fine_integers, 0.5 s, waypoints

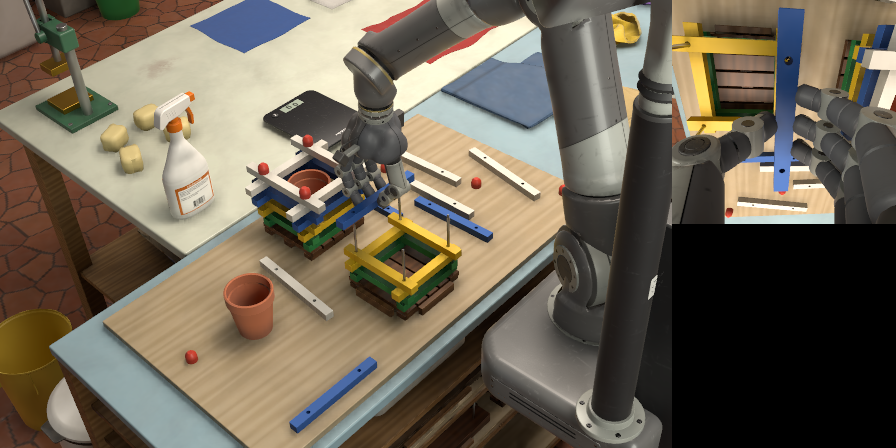R 532 -18 201, 7 0 -100, 100 -1 7, 12, tips 0 -18 174, 30 18 177, 0 18 177, -30 18 177. Base. Camera -416 905 1244, 58 -50 -64, -70 -71 -9
53220,-1843,20145,21971,21800,766,1212,0,-1773,17444,3034,1761,17724,0,1769,17707,-3034,1780,17707,0,0,0

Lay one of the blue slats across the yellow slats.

53260,-1840,16167,21968,21805,759,0,0,225,16551,3034,523,17241,0,636,17307,-3034,615,17291,11,-1,2
